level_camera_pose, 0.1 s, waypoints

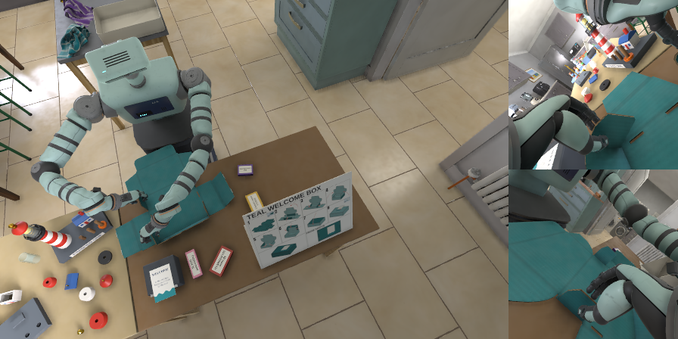R -532 1028 387, -2 99 11, 88 -4 48, 21, tips 13 22 104, 18 56 105, 4 55 105. L -445 1023 230, -12 98 -12, 81 17 56, 20, tips 13 -22 104, 18 -55 105, 4 -54 106. Base. Camera 1878, -3 89 45, 100 4 0
R367757347498599511588496548021t500500500i500500500m500500500 L389756308488598488581517556020t500500500i500500500m500500500 B500500500

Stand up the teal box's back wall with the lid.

R367759347498599510587497549017t500502500i500497500m500497500 L389758308488599488581517556014t500497500i500503500m500504500 B500499500
